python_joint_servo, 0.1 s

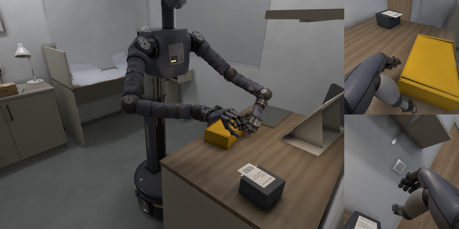R joints 36 39 -55 94 -53 -52 101, 692 -241 1043, 87 -12 -47, 47 -7 88, 40, tips 15 19 124, 21 74 126, 4 74 126, -13 75 121, -27 77 109. L joints 42 28 -46 63 97 -67 -27, 545 105 878, -45 -42 -79, -68 74 0, 96, tips 15 12 123, 21 -106 124, 4 -106 125, -12 -107 121, -28 -103 103. Torso joints 781. Base. Camera 1002 -909 1442, -64 63 -43, 70 71 -1
right.servo_j([0.620, 0.689, -0.965, 1.636, -0.926, -0.904, 1.766])
right.gripper.move(0.040)
right.move_thumb(0.015, 0.019, 0.124)
right.move_index(0.021, 0.074, 0.126)
right.move_middle(0.004, 0.074, 0.126)
right.move_ring(-0.013, 0.075, 0.121)
right.move_little(-0.027, 0.077, 0.109)
left.servo_j([0.731, 0.489, -0.801, 1.104, 1.691, -1.177, -0.467])
left.gripper.move(0.096)
left.move_thumb(0.015, 0.012, 0.123)
left.move_index(0.021, -0.106, 0.124)
left.move_middle(0.004, -0.106, 0.125)
left.move_ring(-0.012, -0.107, 0.121)
left.move_little(-0.028, -0.103, 0.103)
torso.move(0.781)
base.move(0.000, 0.000, 0.000)

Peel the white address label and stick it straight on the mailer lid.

right.servo_j([0.624, 0.692, -0.963, 1.643, -0.917, -0.905, 1.757])
right.move_index(0.021, 0.074, 0.125)
right.move_middle(0.004, 0.075, 0.125)
right.move_little(-0.028, 0.076, 0.109)
left.servo_j([0.743, 0.511, -0.802, 1.150, 1.693, -1.186, -0.423])
left.move_index(0.021, -0.105, 0.124)
left.move_little(-0.028, -0.104, 0.103)
torso.move(0.765)
